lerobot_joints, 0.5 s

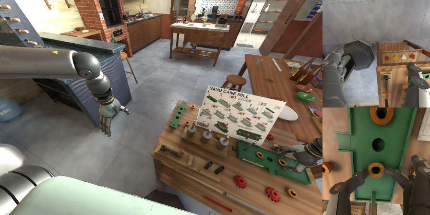R joints 99 73 -123 76 -66 10 97, 464 -593 51, 0 3 -100, 100 -4 0, 29, tips 0 -24 144, 23 78 145, 0 22 146, -23 78 145. L joints 139 59 -137 129 -73 16 -48, 413 314 223, 0 -1 -100, 94 -35 1, 126, tips 0 76 145, 23 -74 147, 0 -74 147, -23 -74 147. Torso joints 750. Base. Camera 132 17 678, 68 15 -72, 22 -98 0
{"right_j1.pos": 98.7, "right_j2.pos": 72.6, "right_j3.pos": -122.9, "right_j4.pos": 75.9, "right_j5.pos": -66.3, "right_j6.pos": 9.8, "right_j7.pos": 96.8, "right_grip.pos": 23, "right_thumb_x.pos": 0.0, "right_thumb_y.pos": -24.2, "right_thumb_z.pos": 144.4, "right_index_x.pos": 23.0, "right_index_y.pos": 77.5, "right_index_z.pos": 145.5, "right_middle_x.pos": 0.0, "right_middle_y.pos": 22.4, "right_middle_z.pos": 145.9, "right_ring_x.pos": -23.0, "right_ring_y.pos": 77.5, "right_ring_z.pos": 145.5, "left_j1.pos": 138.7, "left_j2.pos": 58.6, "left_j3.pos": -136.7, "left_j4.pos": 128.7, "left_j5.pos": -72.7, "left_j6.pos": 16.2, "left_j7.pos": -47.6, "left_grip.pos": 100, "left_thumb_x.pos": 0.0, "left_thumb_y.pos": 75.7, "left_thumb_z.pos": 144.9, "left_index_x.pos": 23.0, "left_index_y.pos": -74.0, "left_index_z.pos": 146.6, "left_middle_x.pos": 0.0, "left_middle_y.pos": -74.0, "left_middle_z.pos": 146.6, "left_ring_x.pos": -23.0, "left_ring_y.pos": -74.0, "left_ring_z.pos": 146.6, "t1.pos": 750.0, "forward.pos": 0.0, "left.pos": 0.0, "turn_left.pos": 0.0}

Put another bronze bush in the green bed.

{"right_j1.pos": 99.7, "right_j2.pos": 71.5, "right_j3.pos": -125.0, "right_j4.pos": 75.5, "right_j5.pos": -66.5, "right_j6.pos": 10.5, "right_j7.pos": 66.4, "right_grip.pos": 11, "right_thumb_x.pos": 0.0, "right_thumb_y.pos": -8.7, "right_thumb_z.pos": 139.4, "right_index_x.pos": 23.0, "right_index_y.pos": 77.4, "right_index_z.pos": 145.5, "right_middle_x.pos": 0.0, "right_middle_y.pos": -0.3, "right_middle_z.pos": 137.1, "right_ring_x.pos": -23.0, "right_ring_y.pos": 77.4, "right_ring_z.pos": 145.5, "left_j1.pos": 138.9, "left_j2.pos": 58.7, "left_j3.pos": -136.7, "left_j4.pos": 128.8, "left_j5.pos": -72.8, "left_j6.pos": 16.2, "left_j7.pos": -47.6, "left_grip.pos": 100, "left_thumb_x.pos": 0.0, "left_thumb_y.pos": 75.7, "left_thumb_z.pos": 144.9, "left_index_x.pos": 23.0, "left_index_y.pos": -74.0, "left_index_z.pos": 146.6, "left_middle_x.pos": 0.0, "left_middle_y.pos": -74.0, "left_middle_z.pos": 146.6, "left_ring_x.pos": -23.0, "left_ring_y.pos": -74.0, "left_ring_z.pos": 146.6, "t1.pos": 749.9, "forward.pos": 0.1, "left.pos": 0.2, "turn_left.pos": 0.0}
